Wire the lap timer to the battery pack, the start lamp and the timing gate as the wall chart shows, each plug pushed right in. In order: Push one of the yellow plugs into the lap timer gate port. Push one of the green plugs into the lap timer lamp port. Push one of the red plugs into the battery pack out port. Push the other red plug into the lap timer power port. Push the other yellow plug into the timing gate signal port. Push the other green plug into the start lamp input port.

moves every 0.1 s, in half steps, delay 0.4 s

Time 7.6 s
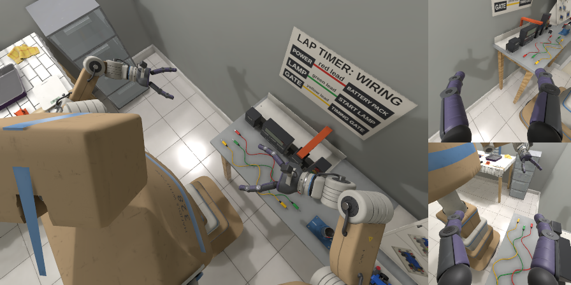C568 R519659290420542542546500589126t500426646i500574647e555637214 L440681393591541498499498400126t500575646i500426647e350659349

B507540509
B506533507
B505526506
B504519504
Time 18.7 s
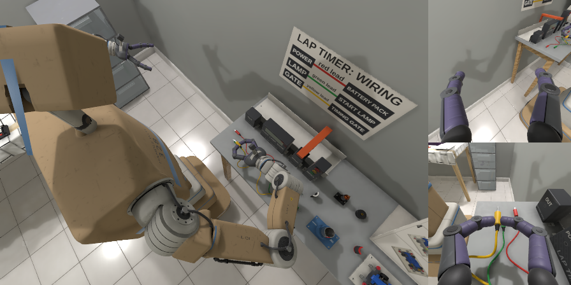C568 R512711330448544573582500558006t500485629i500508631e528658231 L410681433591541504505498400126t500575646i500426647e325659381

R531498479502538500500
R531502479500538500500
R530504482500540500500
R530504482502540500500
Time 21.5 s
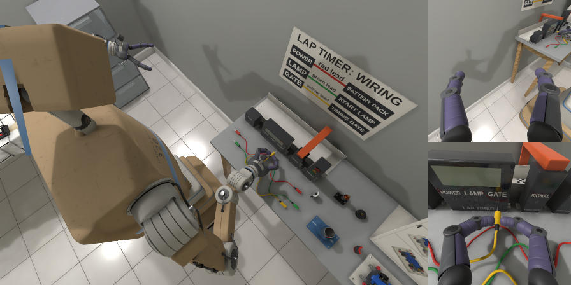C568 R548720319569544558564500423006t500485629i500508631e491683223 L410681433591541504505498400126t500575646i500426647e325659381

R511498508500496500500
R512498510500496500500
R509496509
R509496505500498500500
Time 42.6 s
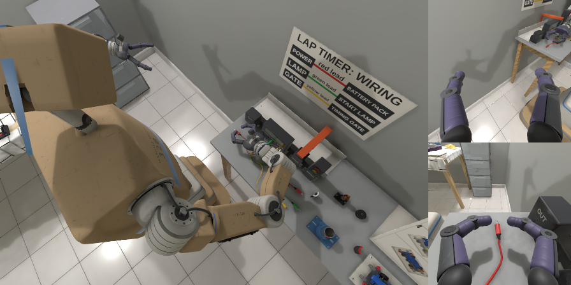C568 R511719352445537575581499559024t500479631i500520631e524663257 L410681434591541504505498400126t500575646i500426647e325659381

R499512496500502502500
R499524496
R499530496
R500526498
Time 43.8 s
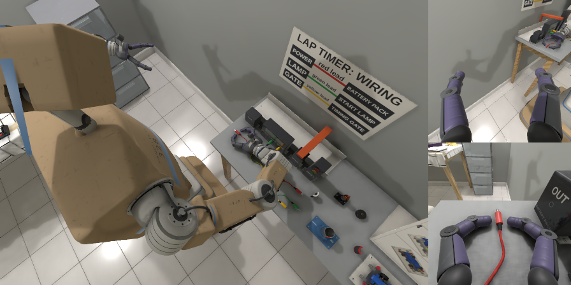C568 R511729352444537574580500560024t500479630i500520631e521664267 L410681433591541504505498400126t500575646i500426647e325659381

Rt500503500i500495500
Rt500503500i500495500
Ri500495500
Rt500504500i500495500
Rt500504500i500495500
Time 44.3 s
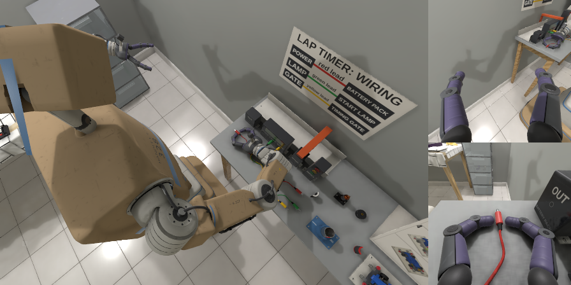C568 R511729352444537574580500560016t500483630i500516631e521664267 L410681433591541504505498400126t500575646i500426647e325659381

Rt500500499i500499499
Rt500506495i500489493
Rt500513491i500480485
R499502496t500518488i500475481
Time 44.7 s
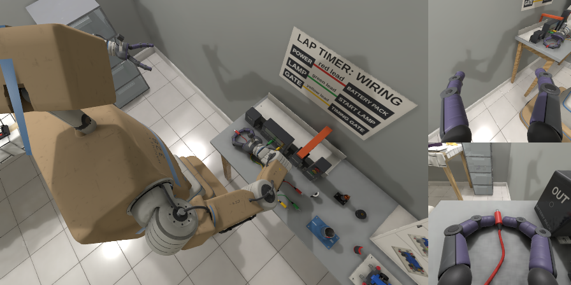C568 R511729352444537574580500560010t500485631i500512631e521664267 L410681434591541504505498400126t500575646i500426647e325659381

Rt500517489i500477483
Rt500518488i500476482
hold
hold
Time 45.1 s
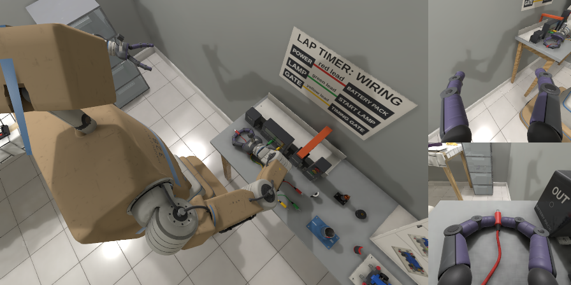C568 R511729353444537574580500560007t500486629i500509629e521664267 L410681434591541504505498400126t500575646i500426647e325659381

R499482496
R499460496500502500500
R497438496502512500500t500516489i500477484e511508422
R497434492500522500500t500517488i500476483e500518403
R497440490502530500500t500515490i500478485e484526403
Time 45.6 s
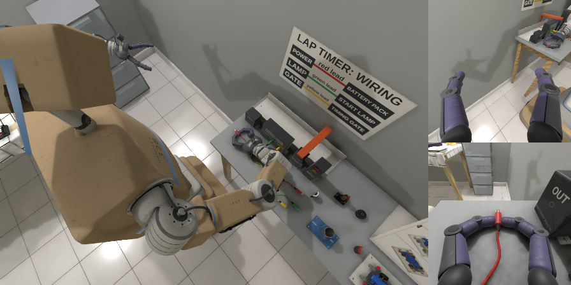C568 R511729352444537574580500560006t500486630i500509629e521664267 L410681434591541504505498400126t500575646i500426647e325659381

R497454492502536500500t500517488i500476483e472530419
R497466496502540500500t500518487i500475481
R499474496502540502500
R499480496502538502500
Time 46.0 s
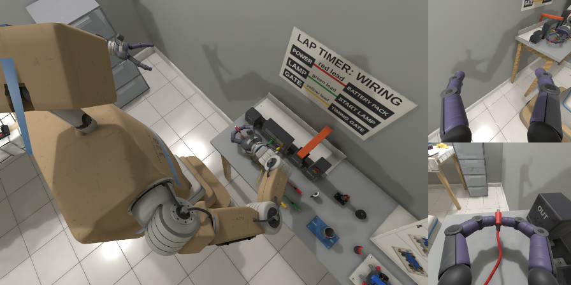C568 R511717352453538580586500551006t500486630i500509630e523666252 L410681433591541504505498400126t500575646i500426647e325659381

R498486498502538500500
R498490498502538500500
R500494500502538500500
R500500500502540500500
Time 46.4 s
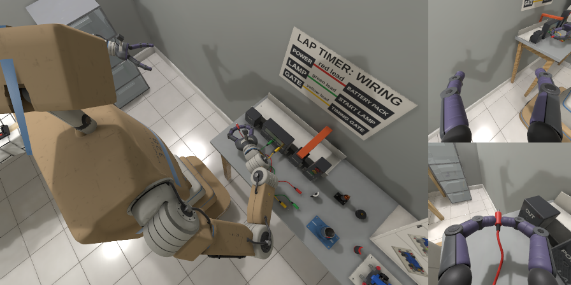C568 R511711352477538590597500525006t500487630i500509630e516672236 L410681434591541504505498400126t500575646i500426647e325659381

R500502500502540500500
R502504502502540500500
R503506504500540498500
R503510504500540498500e422532533
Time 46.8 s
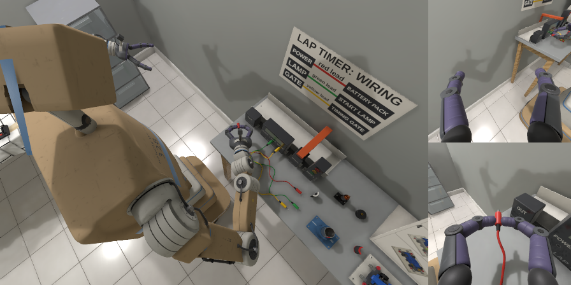C568 R512710352502538593600500497006t500487630i500509630e507678231 L410681434591541504505498400126t500575646i500426647e325659381

R503512506500540498500e421526544
R503514506500540498500
R503516508500540498500
R505516509502540498500
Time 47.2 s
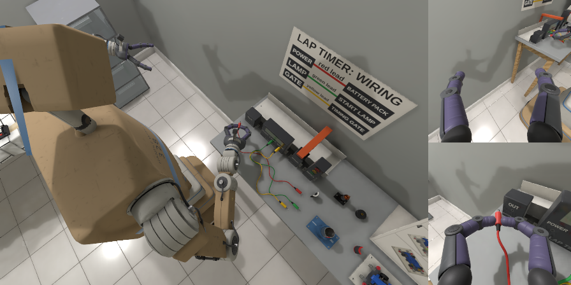C568 R513711353525537589596501473006t500487630i500509630e492685233 L410681434591541504505498400126t500575646i500426647e325659381

R508518511500540498500
R510518513500540498500
R510518515500538498500e460490589
R512514516500524498500e496490567
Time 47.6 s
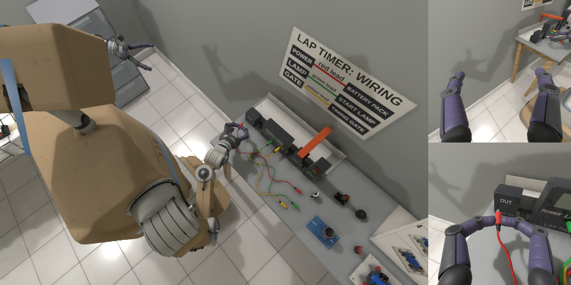C568 R515715354552537577583501444006t500487630i500509630e476690242 L410681434591541504505498400126t500575646i500426647e325659381

R516510516500512500500e516492544
R514504510500504500500t500516488i500477484e516496524
Rt500513491i500482489
Rt500509494i500487493
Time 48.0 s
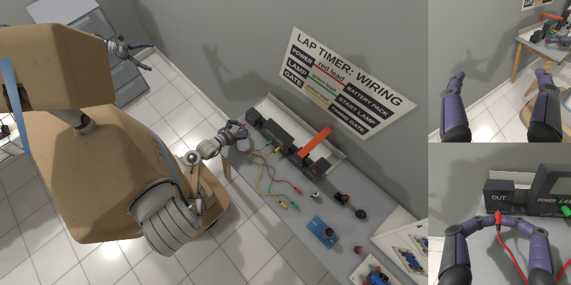C568 R518719356569537562567501425006t500487630i500509630e464689257 L410681434591541504505498400126t500575646i500426647e325659381

R498496498t500508494i500489494
hold
hold
hold
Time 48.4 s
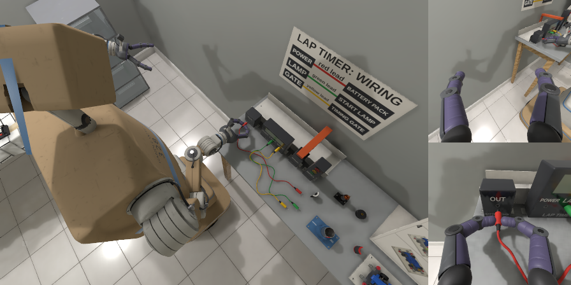C568 R520721358572537558562500422006t500487630i500509630e467689263 L410681433591541504505498400126t500575646i500426647e325659381

hold
hold
hold
hold
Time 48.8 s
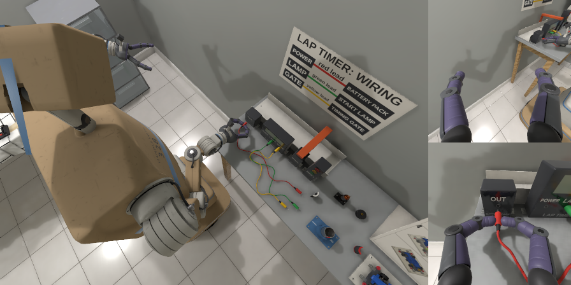C568 R520720358572537558563500422006t500486630i500509630e467689263 L410681434591541504505498400126t500575646i500426647e325659381

Re508498503
Re519498503
Re525498505
R504498501498502502500
R509494505495504505500
R507494507495504505500
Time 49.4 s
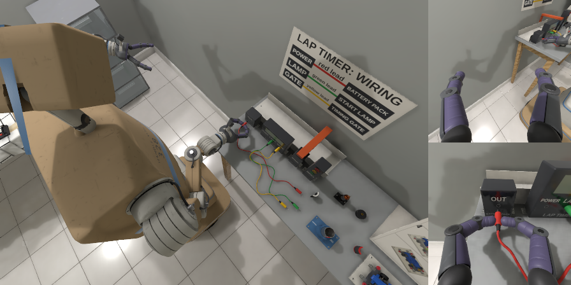C568 R520720358572537558563500422006t500486630i500509630e467688263 L410681434591541504505498400126t500575646i500426647e325659381

R507494505
R508498503500502502500
R508498503
R507498505
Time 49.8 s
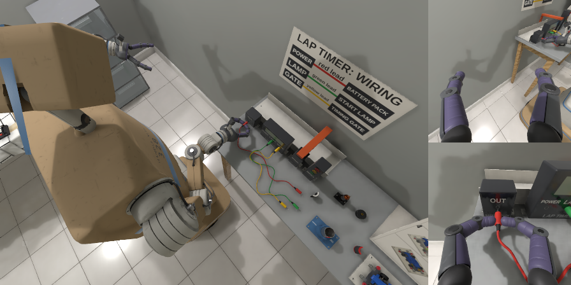C568 R521720359573539557562500421006t500486630i500509630e470688265 L410681434591541504505498400126t500575646i500426647e325659381

R509496505t500510494i500487493
R511496507t500512493i500484491e515498508
R511496507t500513491i500482489e521498509
R513496506t500515490i500479487
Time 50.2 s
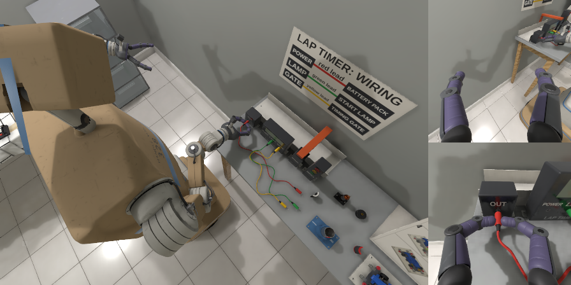C568 R522720360573541555560500420006t500486629i500509630e471687267 L410681433591541504505498400126t500575646i500426647e325659381

R513496508t500516489i500477485
R513496508t500517488i500475483
R515494508
R513496506
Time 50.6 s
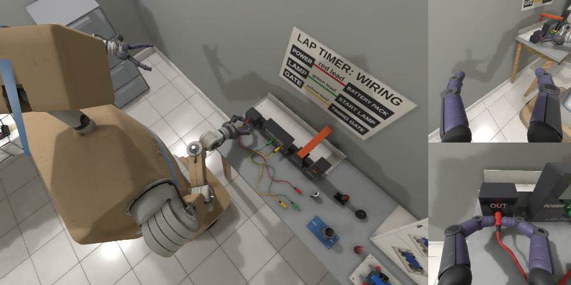C568 R523720361573541555560500420006t500487629i500509629e473687268 L410680433591541504505498400126t500575646i500426647e325659381

R511498507
hold
R511498505
R508498503
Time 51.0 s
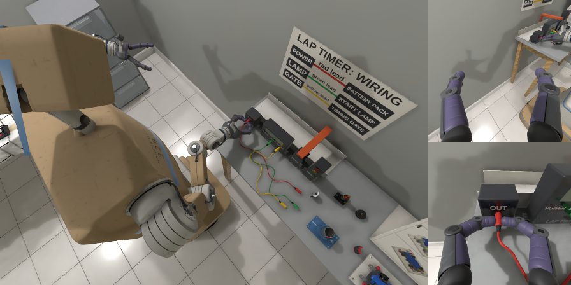C568 R524720362573541555560500420006t500487629i500509629e474687269 L410680433591541504505498400126t500575646i500426647e325659381

R504498501
R504498499
hold
hold
R502498498
